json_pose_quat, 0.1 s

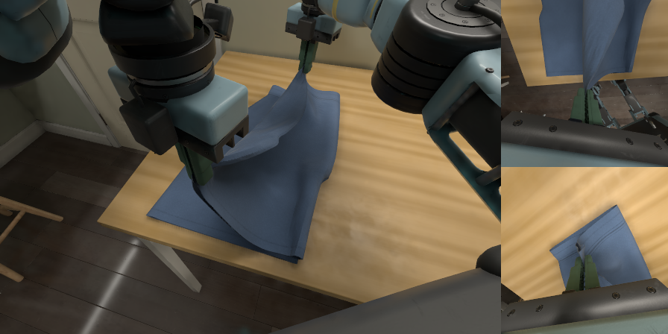R 722 -286 884, 0 0 -100, -78 -62 0, 4. L 400 -1 956, 0 1 -100, -74 -67 0, 3. Base. Head -14 52. Camera 226 -19 1171, 60 -15 -78, -25 -97 0
{"right": {"position": [0.722, -0.286, 0.884], "rotation": [0.000, -0.901, 0.435, 0.001], "gripper": 0.004}, "left": {"position": [0.400, -0.001, 0.956], "rotation": [0.003, -0.913, 0.407, 0.003], "gripper": 0.003}, "base": [0.000, 0.000, 0.000], "head": [-0.250, 0.901]}

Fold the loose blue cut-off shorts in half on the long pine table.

{"right": {"position": [0.722, -0.286, 0.885], "rotation": [0.000, -0.900, 0.435, 0.001], "gripper": 0.003}, "left": {"rotation": [0.004, -0.913, 0.408, 0.004], "gripper": 0.002}}
